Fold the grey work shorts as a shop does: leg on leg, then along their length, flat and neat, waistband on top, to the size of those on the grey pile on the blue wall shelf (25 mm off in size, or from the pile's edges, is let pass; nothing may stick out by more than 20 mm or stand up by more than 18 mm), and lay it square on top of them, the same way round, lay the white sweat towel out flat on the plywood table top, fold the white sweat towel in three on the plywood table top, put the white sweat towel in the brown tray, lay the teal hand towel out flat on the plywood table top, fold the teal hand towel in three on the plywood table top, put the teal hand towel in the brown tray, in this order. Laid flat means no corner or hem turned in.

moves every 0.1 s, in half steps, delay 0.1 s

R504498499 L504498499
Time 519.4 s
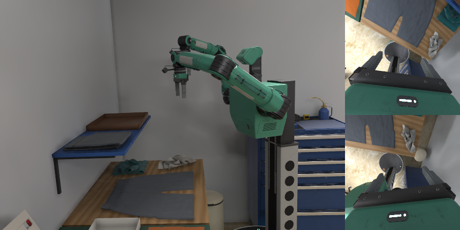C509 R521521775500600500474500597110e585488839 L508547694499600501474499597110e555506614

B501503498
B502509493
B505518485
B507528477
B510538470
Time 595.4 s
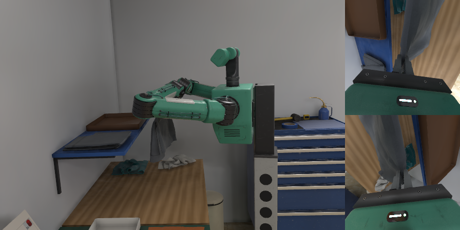C509 R484578741446583513419445521008e529546823 L472578692446583514581556480008e465544600

R503424504504504513500e517442496 L497422506503504512500e515442494
R504424502503502510500e525432497 L500422504503504512500
R502424502503502510500e527436497 L498422504503502512500
R501424504504504513500 L498424504504502513500
R501424504503504512500 L498424504504504513500e523450491
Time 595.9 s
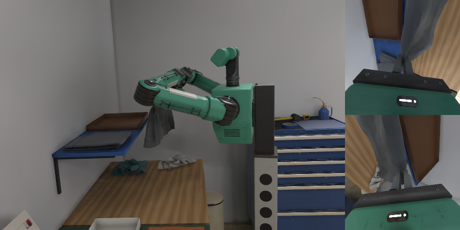C509 R484559742439577517426436521008e535528822 L471558694438577517574564479008e469529600

R500422502503502510500e523452495 L496424503503502510500e528440487
R500424502503500508500e533442494 L500424504503500508500e523452495
R500424502503500508500e531450494 L500422504503500508500e516466502
R500426504503500508500 L500422504501500508500
R498426504503500508500 L496424503503500508500
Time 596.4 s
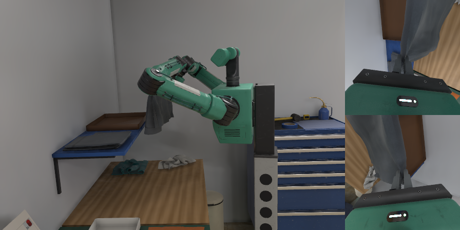C509 R484539742433571520432430520008e541515821 L470539695433571520568570480008e475517599

R498424504503500508500 L498424504503500510500e520466500
R500422504503500508500e517470490 L498424502503500510500e533450494
R500424502503500508500e531458490 L500424502503500508500e533452496
R500426502501500508500e533456490 L502424502503500508500e522466501
R498440502501500506500e521472491 L500438502501500506500e513480508
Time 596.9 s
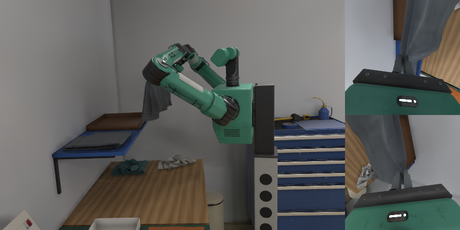C509 R482519744428566521437425519008e547506818 L468519696428566521564575481008e481506598

R496456503501502504500 L498454502501500506500e507486505
R498478502 L498476502
R500490500
hold
hold
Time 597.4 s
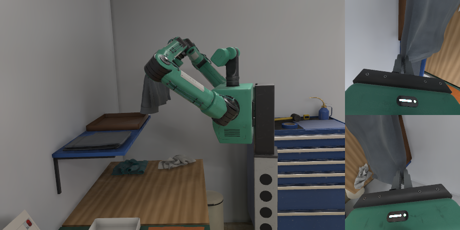C509 R481512744427564522438424519008e550502817 L468512697426564522561577482008e484502599

hold
hold
hold
hold
hold
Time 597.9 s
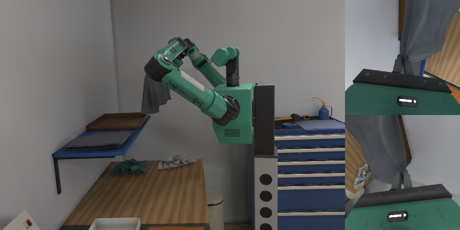C509 R481512744427564522438423519008e550502817 L468512697426564522561577482008e484502599

hold
hold
hold
hold
hold
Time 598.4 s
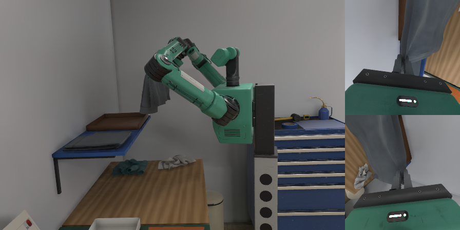C509 R481512744427564522438423519008e550502817 L468512697426564522561577482008e484502599

B499506503
B498517510
B496532519
B494544526
B492554532
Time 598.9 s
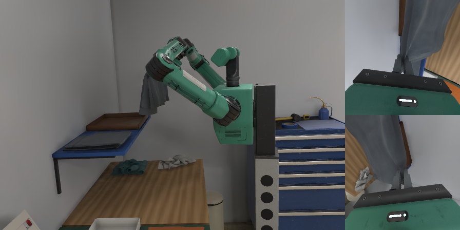C509 R478512733426564519438423517008e545502808 L467512685425564518562577484008e485502590

B490560536
B490562537
B490559535
B492553532
B493543527
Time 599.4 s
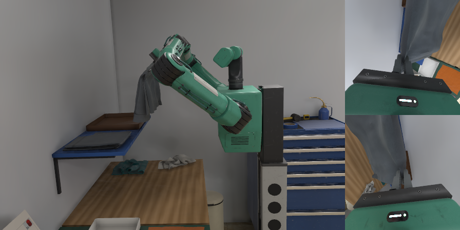C509 R470512684424564510436423508008e527502771 L464512635424564509563577492008e494502546

B496532519
B498517510
hold
hold
hold
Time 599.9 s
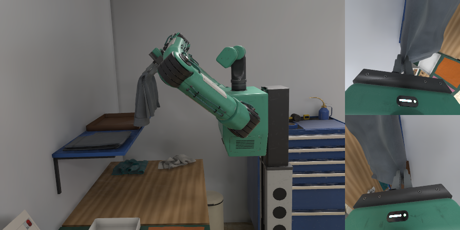C509 R468512667424564506436423505008e520502753 L465512618423564506564577495008e501502527

hold
hold
hold
hold
hold
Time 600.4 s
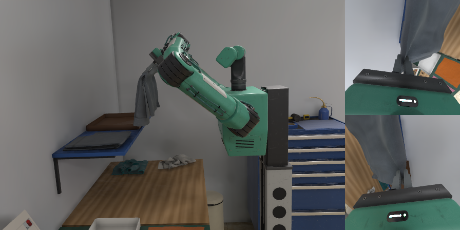C509 R468512667424564506436423505008e520502753 L465512618423564506564577495008e501502527

hold
R504498502
R504498499
hold
hold
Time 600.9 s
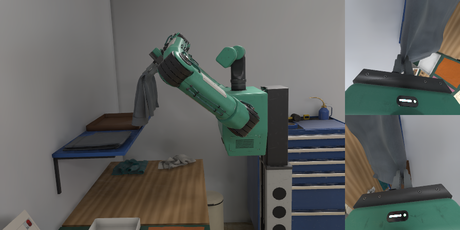C509 R468512668424564506436423505008e520502753 L465512618423564506564577495008e501502527

hold
hold
hold
hold
hold
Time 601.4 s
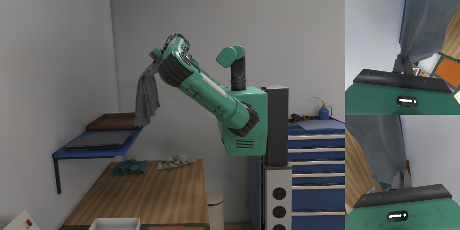C509 R468512668424564506436423505008e520502753 L465512618423564506564577495008e501502527

hold
hold
hold
hold
hold
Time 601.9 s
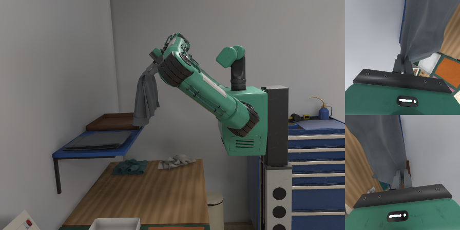C509 R468512668424564506436423505008e520502753 L465512618423564506564577495008e501502527

hold
hold
R488498499 L488498499
R474498497 L474498497
R458500495 L457500493
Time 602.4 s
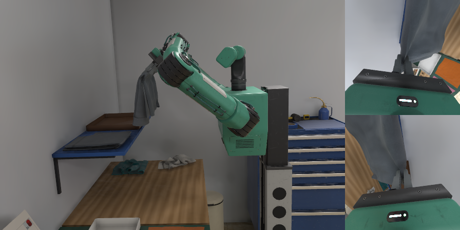C509 R467512668424564506436423505008e519502753 L463512618423564506564577495008e500503527

R449500492 L449500492
R445500491 L444500493
R446500493 L444500495
R448500496 L446500495
R448500496e483508488 L448500496e490512501
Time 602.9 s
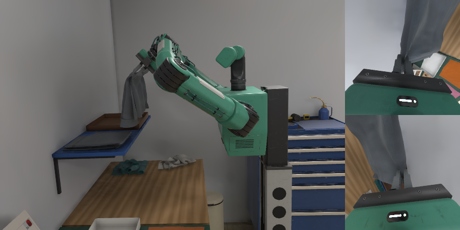C509 R452512666424565506436424505008e514504749 L449513617424564505564577495008e497507526

R448500496e484508486 L448500496
R448500496e482510486 L446500495
R446502497500498500500e480512485 L446502497
R446502497 L446502497
R446502497 L446502497
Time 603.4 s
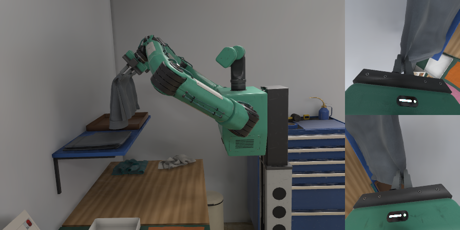C509 R437513665424565506435424505008e510506746 L434514616424564505564577495008e494510527

R448502498 L446500499
R448502498 L446500499
R448502500 L448502500
R445502501 L446502499
R446502499e483508478 L445502501e486508518
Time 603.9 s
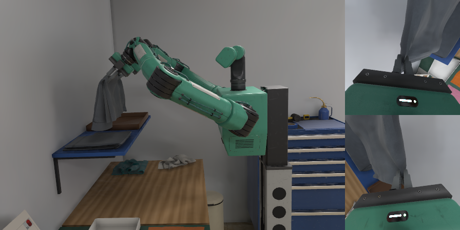C509 R422515665424565506435424505008e504509741 L418515616424564505564576495008e490513531

R445504501 L445504503e485508520
R447504502 L447504502e483510522
R445506501 L445504501e483512524
R445506503 L445506503
R447508504 L447508504
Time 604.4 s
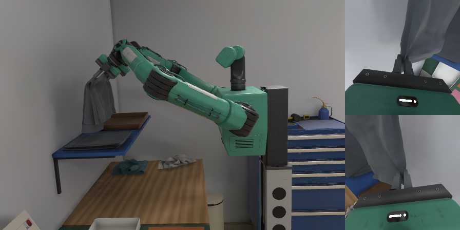C509 R407517665424565506435424505008e500511735 L403517616424565506564576495008e487515536

R447508504 L449508504
R449510502 L451510502
R451514502 L453512502
R453520502 L453520502
R455524503 L455522503
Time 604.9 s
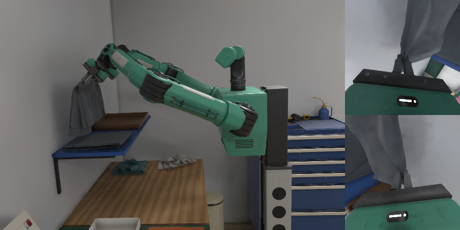C509 R392520666424565506436424504008e495515728 L389520617424565506564576495008e482519543

R466522502e486516480 L465522504e487514521
R478516501e490510485 L476516501e492508517
R492506501 L492504501
L502498500
hold
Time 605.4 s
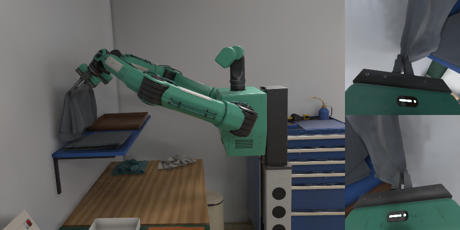C509 R385525667424564506436423504008e492518725 L381525617424564506564576495008e480521547

hold
hold
hold
hold
hold
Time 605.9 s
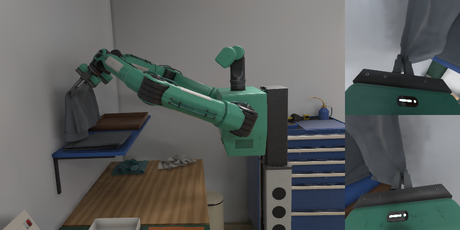C509 R385525667424564506436423504008e492518724 L381525617424564506564576495008e480521547

hold
hold
hold
hold
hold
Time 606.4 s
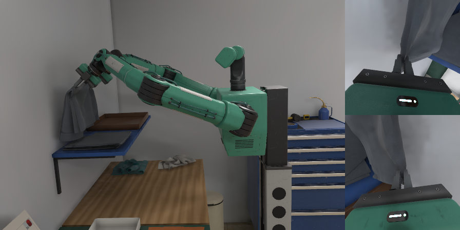C509 R385525667424564506436423504008e492518724 L381525617424564506564577495008e480521547

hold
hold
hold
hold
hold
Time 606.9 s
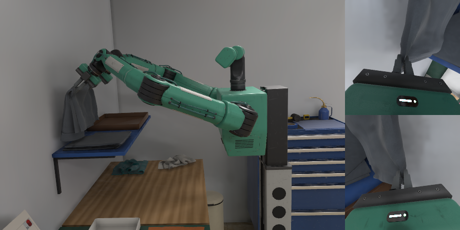C509 R385525667424564506436423504008e492518724 L381525617424564506564576495008e480521547

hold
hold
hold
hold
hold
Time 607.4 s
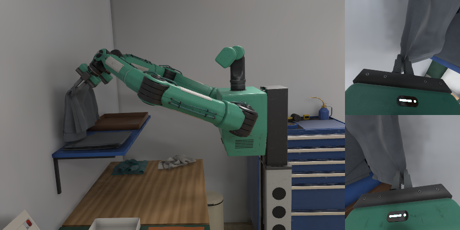C509 R385525667424564506436423504008e492518724 L381525617424564506564576495008e480521547

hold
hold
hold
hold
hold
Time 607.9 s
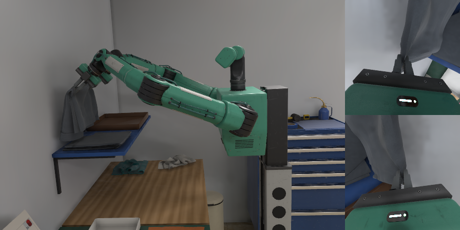C509 R385525667424564506436423504008e492518724 L381525617424564506564576495008e480521547

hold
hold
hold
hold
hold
